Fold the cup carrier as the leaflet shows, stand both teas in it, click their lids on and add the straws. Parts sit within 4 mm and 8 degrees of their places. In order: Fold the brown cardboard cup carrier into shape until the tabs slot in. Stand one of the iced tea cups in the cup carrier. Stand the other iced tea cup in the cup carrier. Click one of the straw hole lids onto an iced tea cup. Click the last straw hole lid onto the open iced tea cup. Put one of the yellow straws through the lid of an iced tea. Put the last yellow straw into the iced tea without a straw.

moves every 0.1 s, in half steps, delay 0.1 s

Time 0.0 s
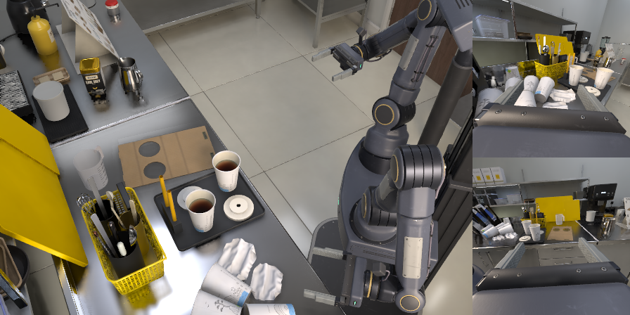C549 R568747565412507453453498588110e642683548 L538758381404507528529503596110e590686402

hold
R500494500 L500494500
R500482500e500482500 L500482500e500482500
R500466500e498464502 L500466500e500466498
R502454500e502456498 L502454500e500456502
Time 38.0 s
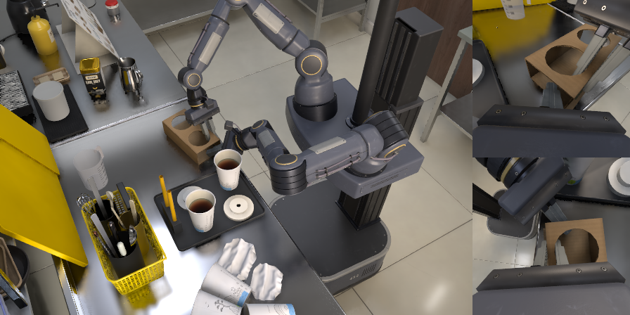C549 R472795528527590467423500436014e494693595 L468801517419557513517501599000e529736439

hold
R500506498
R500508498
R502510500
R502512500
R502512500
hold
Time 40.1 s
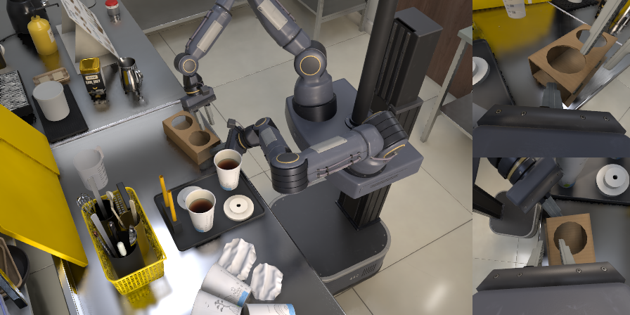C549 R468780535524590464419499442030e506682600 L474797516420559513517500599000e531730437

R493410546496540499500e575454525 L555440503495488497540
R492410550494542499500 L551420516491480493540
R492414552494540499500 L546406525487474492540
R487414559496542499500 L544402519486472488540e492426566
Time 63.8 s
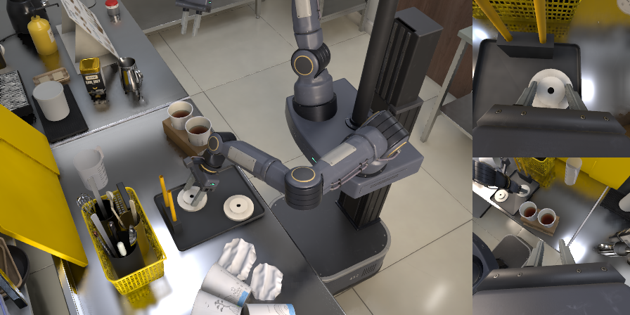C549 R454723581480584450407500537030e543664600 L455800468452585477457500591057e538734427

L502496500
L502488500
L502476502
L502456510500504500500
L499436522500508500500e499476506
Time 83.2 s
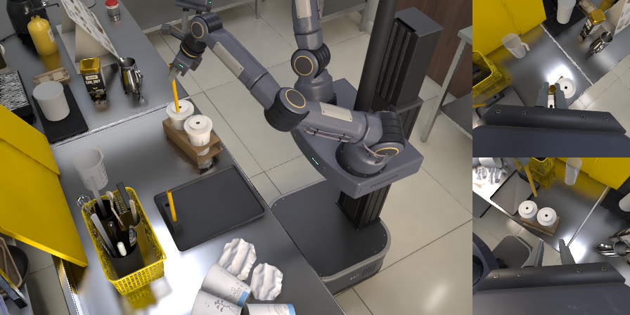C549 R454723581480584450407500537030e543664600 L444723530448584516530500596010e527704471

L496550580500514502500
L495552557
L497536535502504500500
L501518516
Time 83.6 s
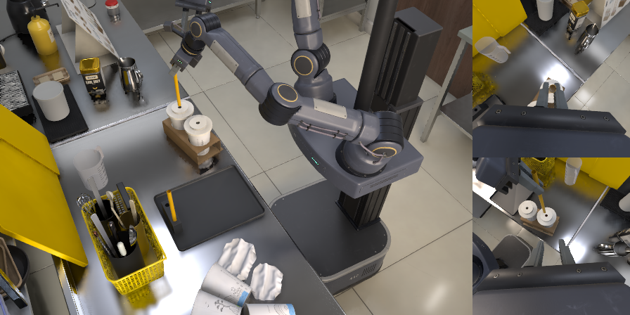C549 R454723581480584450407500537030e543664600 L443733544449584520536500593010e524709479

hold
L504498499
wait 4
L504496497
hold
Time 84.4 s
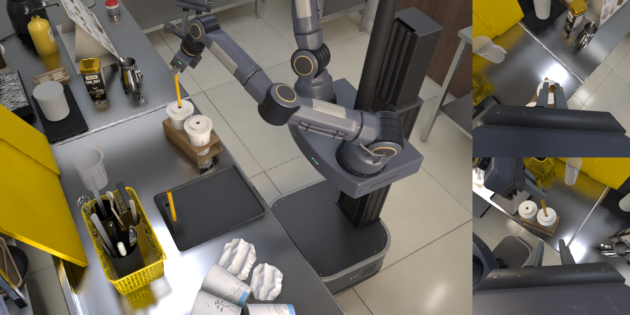C549 R454723581480584450407500537030e544664600 L443734544449584520537500593010e524710479

L504498497
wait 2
L502500500
L500502498
L500504498
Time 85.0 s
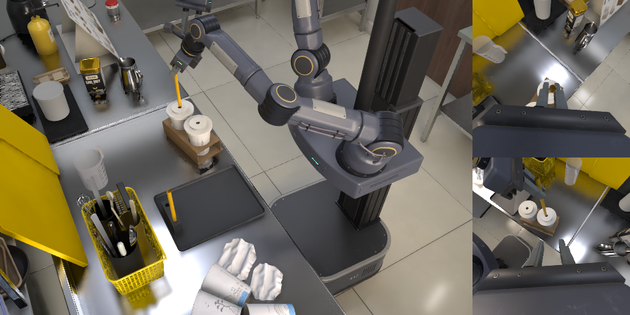C549 R454723581480584450407500537030e543664600 L443734544449584520537500593010e524710479

L502506498
L502508498
L502510498
L502508500
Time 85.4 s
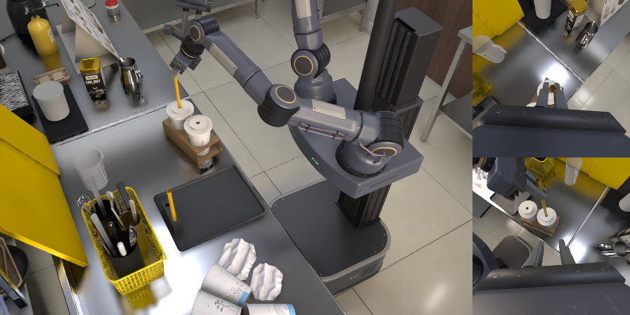C549 R454723581480584450407500537030e543664600 L442736544449584520537500593010e524711478

L504506499
L504504499
hold
hold
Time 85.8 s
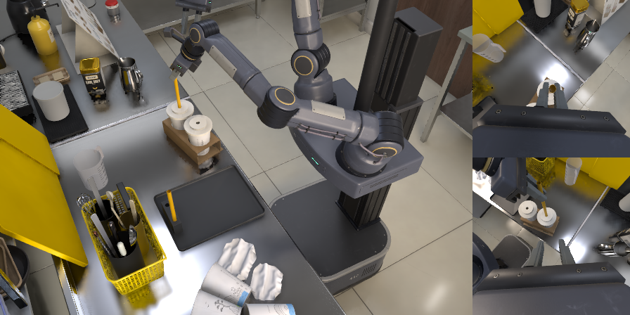C549 R454723581480584450407500537030e544664600 L442738544449584520537500593010e523711478

hold
L504510497
L504528497
L504554499e489532483
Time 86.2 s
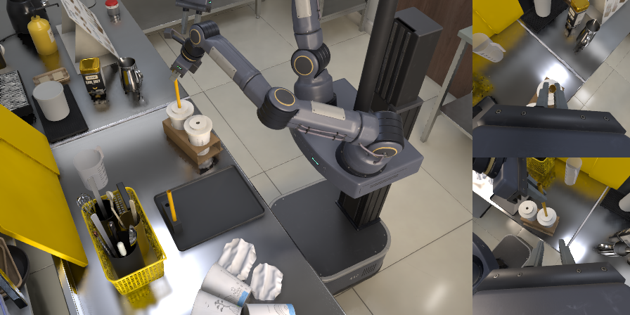C549 R454723581480584450407500537030e544664600 L442740544449584520537500593010e523713476

L504574499
L502584500
L504584499
L504574499
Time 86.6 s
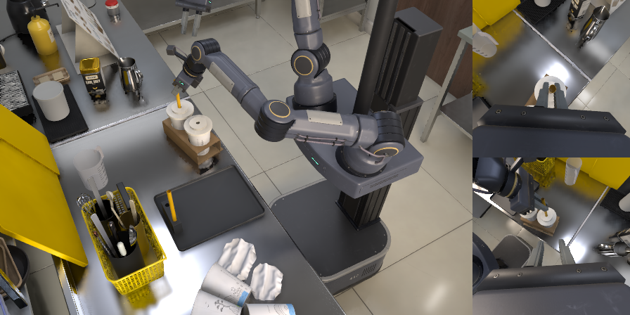C549 R454723581480584450407500537030e543664600 L442758544449584520537500593010e521721472

L504556499
L504534497
L504516499500500502522
L502504500
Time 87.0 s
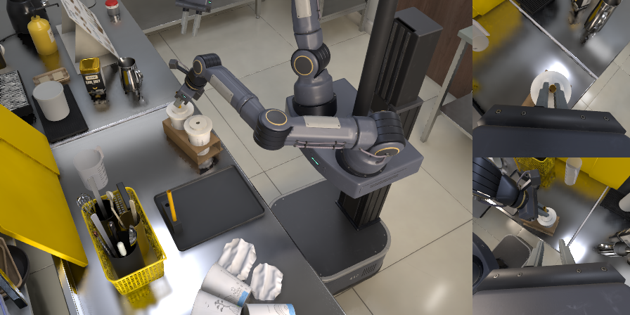C549 R454723581480584450407500537030e544664600 L443767544449584520537500593010e520725470

hold
hold
hold
hold
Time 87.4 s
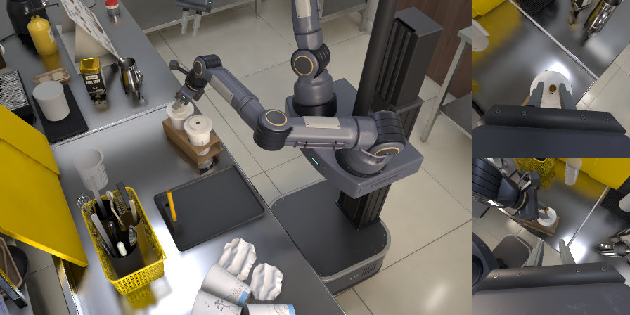C549 R454723581480584450407500537030e544664600 L442767544449583520537500593032e520725470

L504496497
L508484497
L512466496
L519442493
L526424488500500500494e510468488
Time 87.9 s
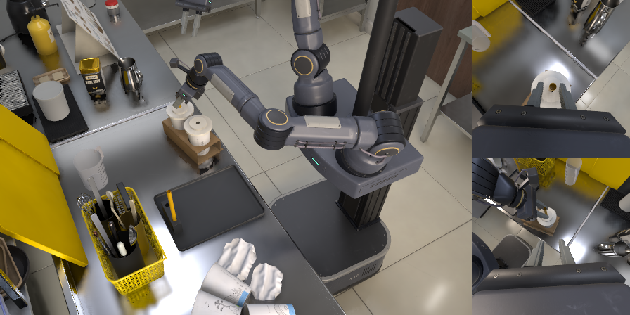C549 R454723581480584450407500537030e544664600 L444762543449583520537500593032e521721469

L536416470498502502500
L541418449495502505500
L545422426493502509500
L547430412494502511500
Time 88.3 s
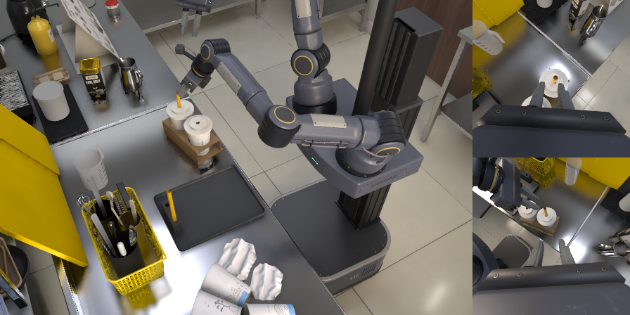C549 R454723581480584450407500537030e543664600 L451745536447582519537503593026e526712458

L539448399493496509500e543474416
L528468392495490505500e542486422
L510492385500482500500e539498429
L499510381502476498500e538506433
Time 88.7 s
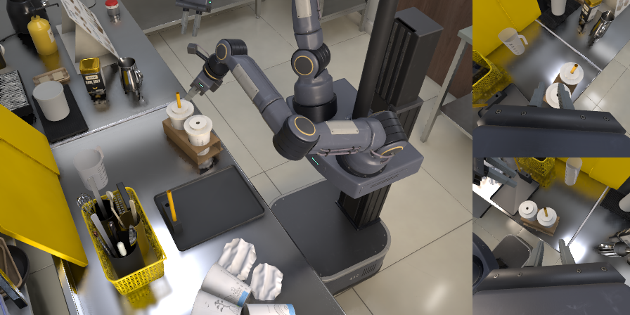C549 R454723581480584450407500537030e543664600 L458735514441580513533509594026e536708441

L492522372503472495500e537512438
L490528370505470495500e536514444
L488530370505468495500e533516450
L488530372503468495500e530516457
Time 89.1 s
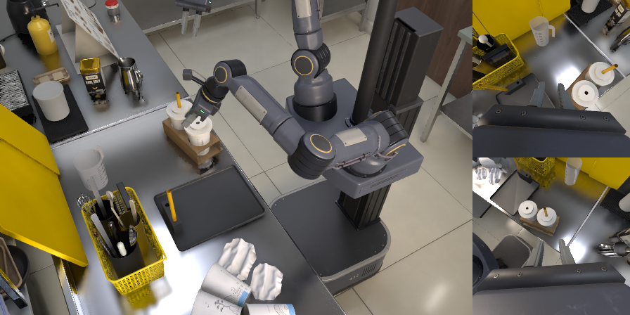C549 R454723581480584450407500537030e543664600 L456741486442581503512505599026e544711428

L488530372503468495500e528518461
L488528374503470495500e525518468
L490528372503468495500e526518470
L491526382503470495500e519516477
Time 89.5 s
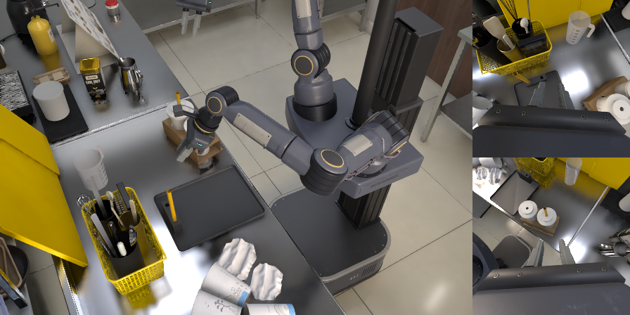C549 R454723581480584450407500537030e543664600 L452747458445583492489502599026e550715421

L494520408504478497500
L497514440502486498500
L500506472500492500500
hold
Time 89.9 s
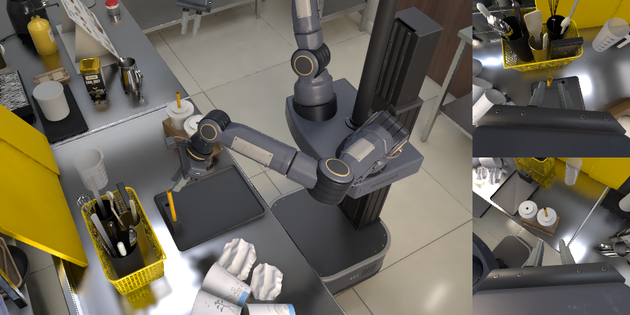C549 R454723581480584450407500537030e543664600 L451752441449585486475500597026e551717418

hold
hold
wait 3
L500498502
hold
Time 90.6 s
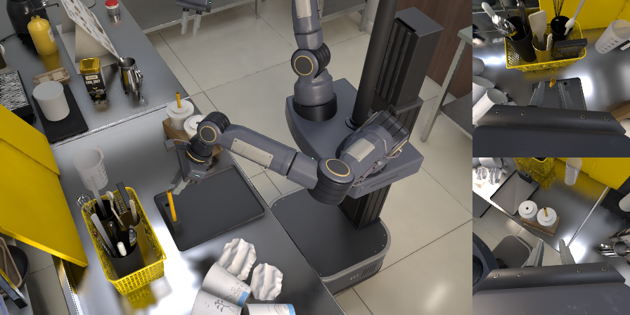C549 R454723581480584450407500537030e543664600 L451752441449585486474500597026e551717418

hold
hold
L496508499
L488522498
L480542499
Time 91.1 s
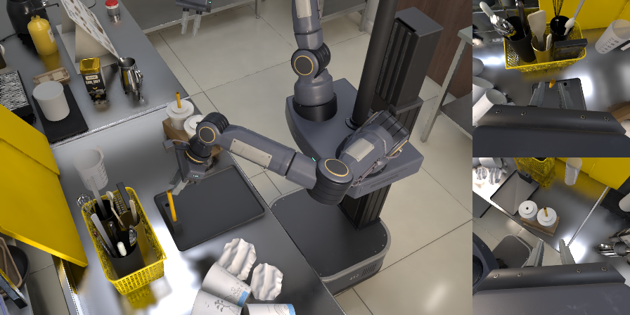C549 R454723581480584450407500537030e543664600 L449754441449585486474500597026e550718419

L479556497
L488558498502500500500
L493552497
L500534498500500500500
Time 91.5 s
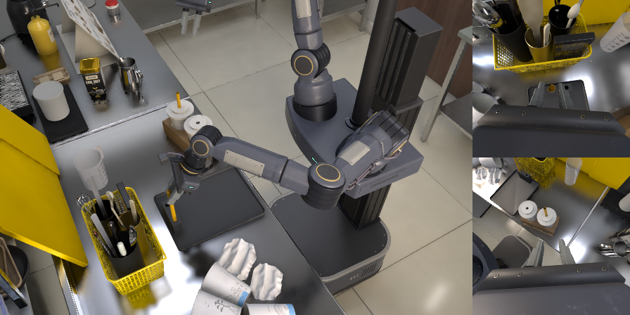C549 R454723581480584450407500537030e543664600 L445766440449585487474500597026e548724419

L502518500
hold
hold
L502500500500500500484
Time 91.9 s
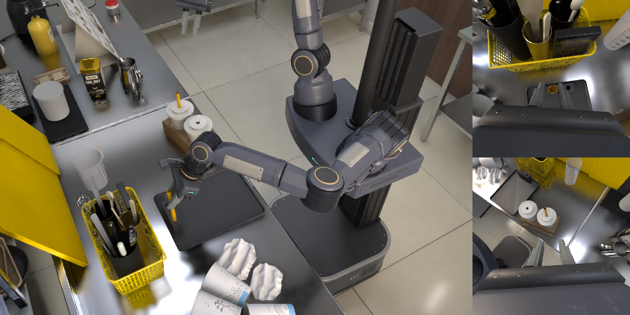C549 R454723581480584450407500537030e543664600 L445769440449585486474500597026e547725419

hold
hold
hold
hold
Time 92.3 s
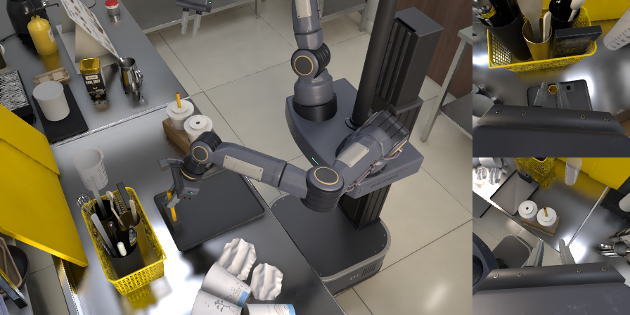C549 R454723581480584450407500537030e543664600 L445769440449585486474500597011e547725419

hold
L502496500
L502486500
L502474502e500498502
L504458501
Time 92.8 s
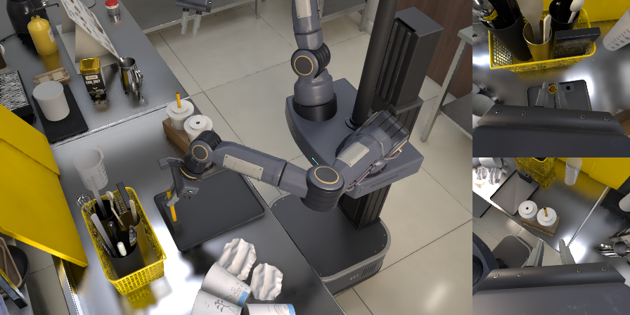C549 R454723581480584450407500537030e543664600 L445766440449585487474500597011e547724419

L504442499
L502432500
L502432502
L504432514500504500500
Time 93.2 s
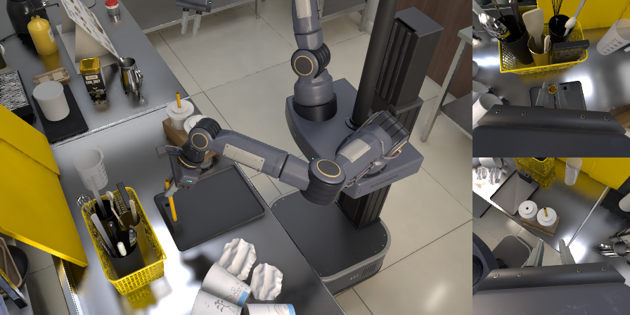C549 R454723581480584450407500537030e543664600 L445753441449585487474500597011e547718421

L509440529500508500500
L514446563500514500500
L518456590500520500500
L520460602498522500500e485486523
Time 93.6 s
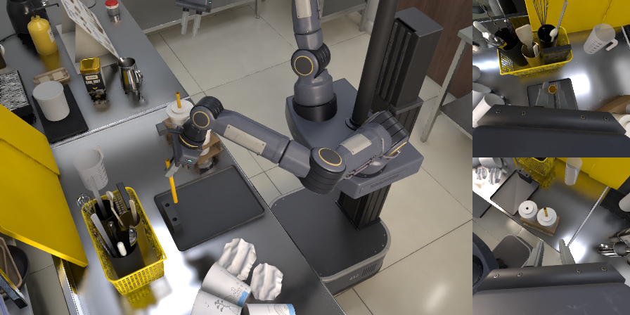C549 R454723581480584450407500537030e543664600 L448741453448585492484500599011e546712425

L520462604500522500500
L522462604500524500500
L522460604500524500500
L523460606500524500500
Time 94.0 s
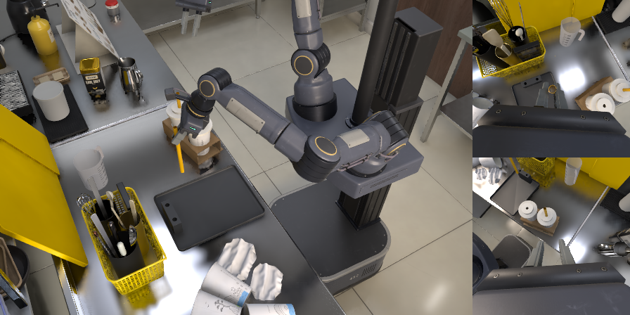C549 R454723581480584450407500537030e543664600 L452733476447585500502501600011e542708432

L522462604502524500500
L523460606502524500500
L522464604500522500500e477488548
L522478604500520500500e474496551
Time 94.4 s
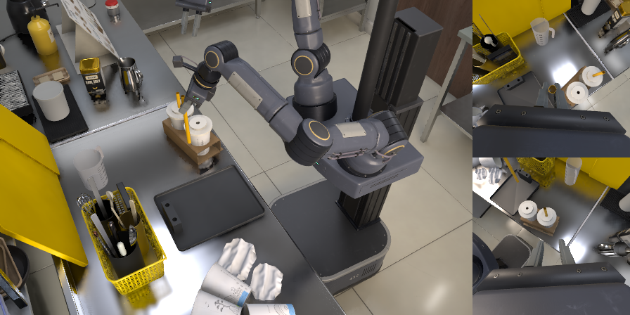C549 R454723581480584450407500537030e543664600 L456725499449585510519500598011e538704442

L520498598500516500500
L516524591500512500500
L512544579502508502500
L509542557502504502500
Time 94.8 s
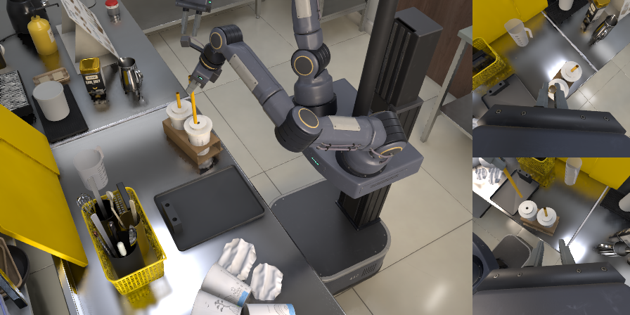C549 R454723581480584450407500537030e543664600 L459729519450585515528500596011e533705451

L506530538500502500500
L505514517
hold
hold
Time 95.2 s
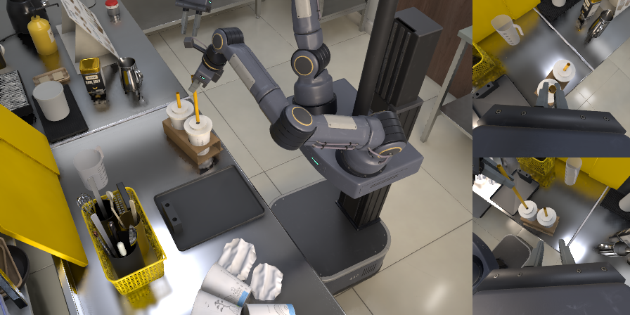C549 R454723581480584450407500537030e543664600 L460734525450585515529500596011e531706453

hold
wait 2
L504498497
L503498495
hold
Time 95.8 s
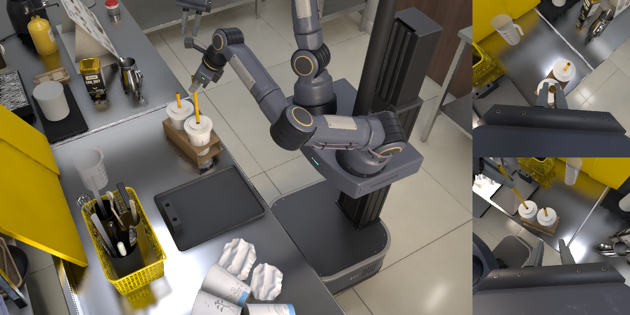C549 R454723581480584450407500537030e543664600 L460734524450585515529500596011e531706453

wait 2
L502500500
L502502500
L502506502
L502508500
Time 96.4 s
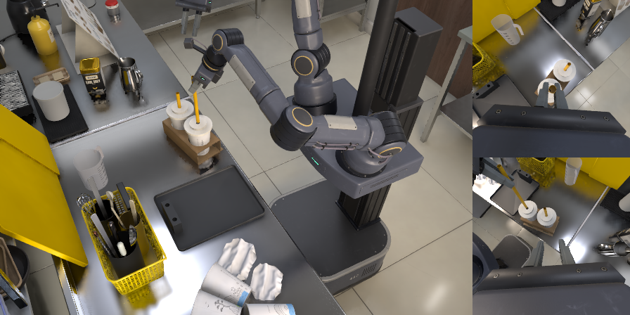C549 R454723581480584450407500537030e543664600 L460734524450585515529500596011e531706453

L502508500
L502508500
L502506500
L502506498
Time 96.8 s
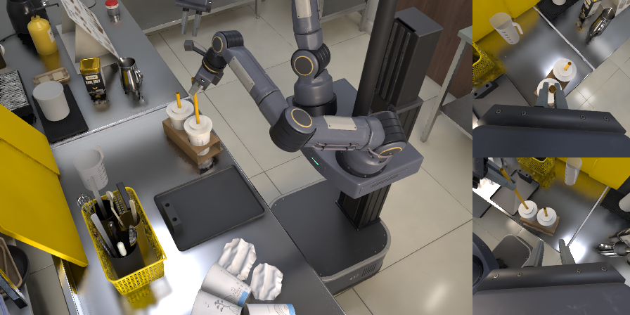C549 R454723581480584450407500537030e543664600 L460736524450585515529500596011e531707452

hold
L504500499
hold
hold
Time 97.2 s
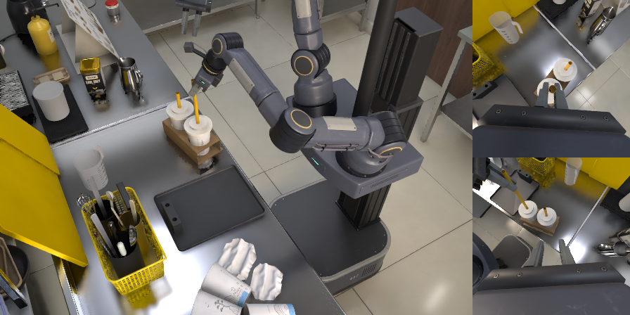C549 R454723581480584450407500537030e543664600 L460737524450585515529500596011e531708452

hold
L502512500
L502530500
L502556498e492532485
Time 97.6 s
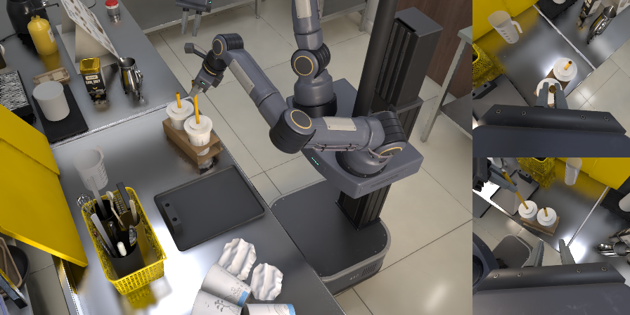C549 R454723581480584450407500537030e543664600 L460741524450585515529500596011e530709451

L504574497e489540483
L504586497e489544483
L502586498
L502572500
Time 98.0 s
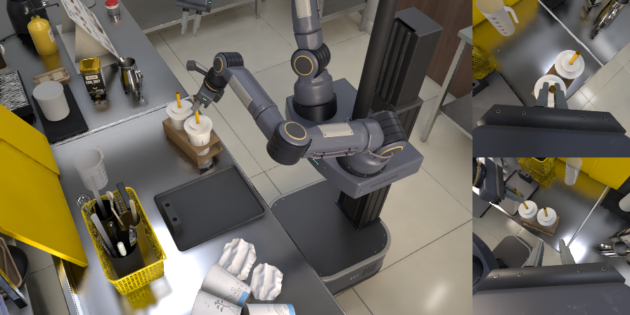C549 R454723581480584450407500537030e543664600 L460758524450585515529500596011e528718448

L504554499
L504536499
L502518500500500500522
hold
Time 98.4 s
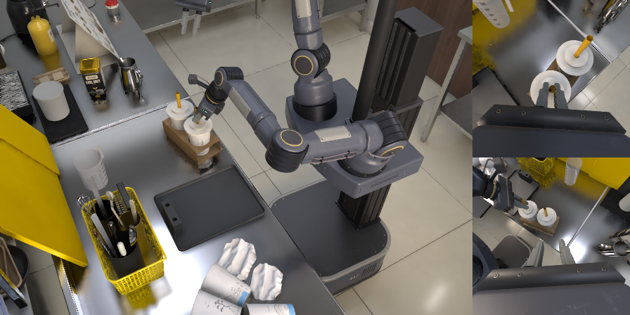C549 R454723581480584450407500537030e543664600 L460767524450585515529500596011e527721447

hold
hold
hold
hold
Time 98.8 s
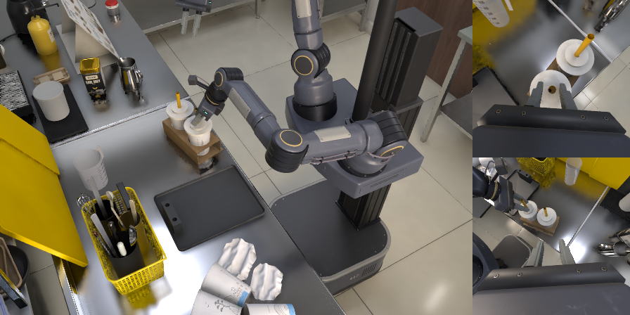C549 R454723581480584450407500537030e543664600 L460767524450585515529500596033e527721447

hold
L508486497
L512470496
L519446493
L527428492e515470492
